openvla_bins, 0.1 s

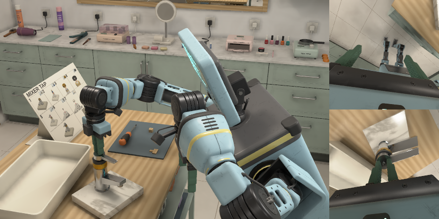R -236 144 1427, 1 90 44, 67 32 -67, 15. L 61 177 1086, 1 89 45, -16 -44 88, 110. Base. Camera 1825, -1 -90 -45

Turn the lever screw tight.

128 128 128 129 164 146 1 128 128 128 128 128 128 255 128 128 128
